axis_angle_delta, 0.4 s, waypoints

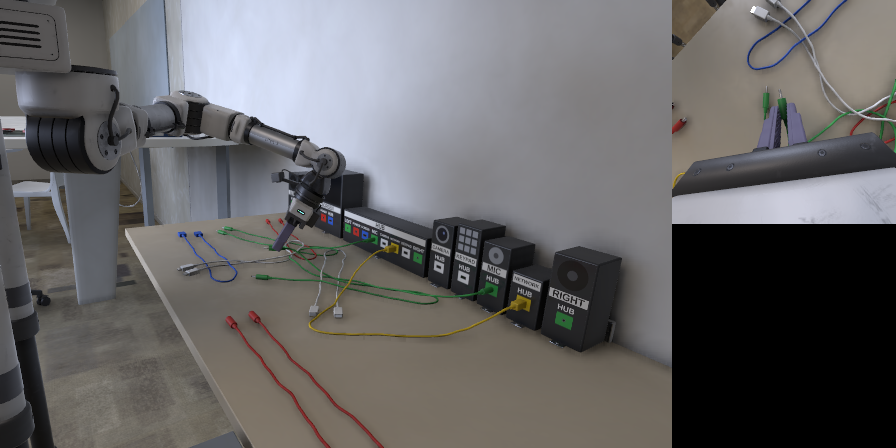R 625 70 75, -43 26 -87, 52 86 0, 10. Base. Camera 211 -796 380, 53 81 -25, 84 -54 4

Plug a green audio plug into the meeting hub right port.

position: 2.6 -3.0 2.8; rotation: 0.00 0.01 1.00 39.8; gripper: 0.0
base: 0.0 0.0 0.0
